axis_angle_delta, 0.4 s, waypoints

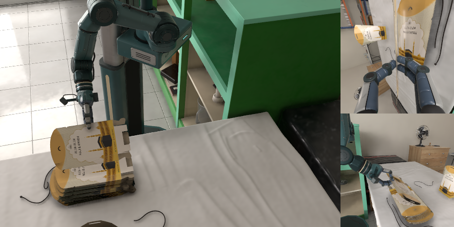R 78 -456 173, 55 -62 -57, -38 42 -82, 0, tips 0 -8 122, 10 5 122, -10 5 122. Camera 782 -1180 1156, -34 64 -68, 87 49 3

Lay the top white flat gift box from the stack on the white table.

position: 15.2 2.8 0.1; rotation: -0.06 -0.05 1.00 5.6; thumb: 0.0 0.8 -0.4; index: 0.0 -0.5 -0.2; middle: 0.0 -0.7 -0.3
